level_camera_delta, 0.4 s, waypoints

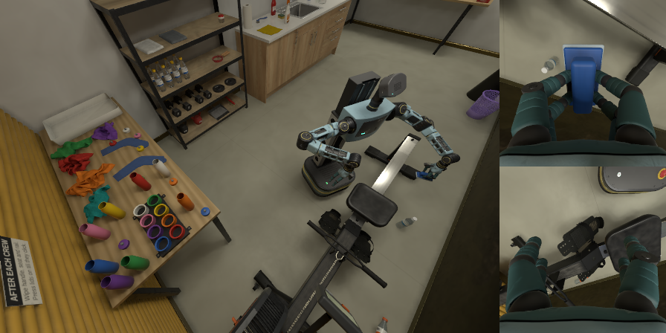R 561 1099 612, 0 100 0, 93 0 36, 112, tips 19 -66 131, 19 66 131, -19 66 131, -19 -66 131. L 1344 1302 744, 0 100 1, 37 -1 93, 23, tips 19 20 130, 19 -19 130, -19 -19 131, -19 20 131. Base. Camera 1869, -4 83 56, 100 5 0

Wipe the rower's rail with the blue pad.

R500500500500500500500m500500500r500500500 L502503508500497500486t500473487i500540474m500542473r500457470 B500501500
